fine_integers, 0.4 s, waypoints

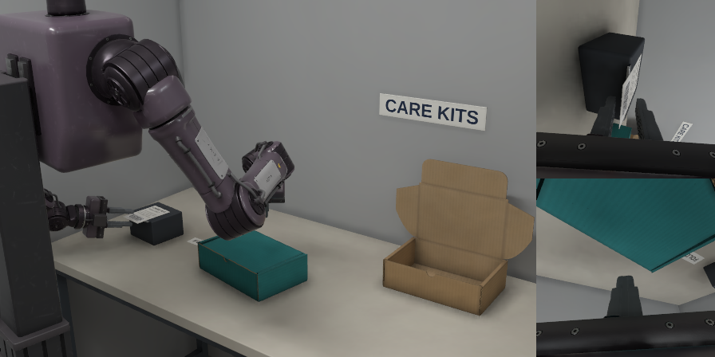R 528 23 160, 37 42 -83, -74 67 0, 0. L 343 412 81, 95 -17 -25, 25 2 97, 26. Base. Camera -509 -1260 832, 60 73 -33, 77 -64 -3
52758,2284,16037,-10485,23601,3231,0,34319,41237,8119,14347,12808,9220,2566,0,0,0

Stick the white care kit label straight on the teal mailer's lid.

52835,2283,15998,-10484,23655,3303,31,34335,41234,8126,14491,12779,9136,0,-39,-3,-1
